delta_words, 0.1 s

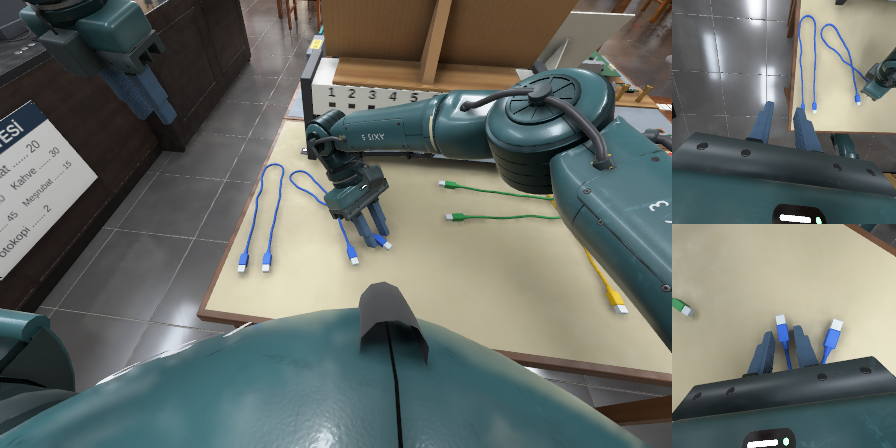R 78 451 324, 43 81 -40, -70 1 -72, 27. L -241 208 353, 6 98 17, 95 0 -31, 29. Base. Head 8 52. Camera 467, 0 79 62, 100 0 0

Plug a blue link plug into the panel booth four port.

R down 1 tipaway 0 close 27 L right 0 B500500500
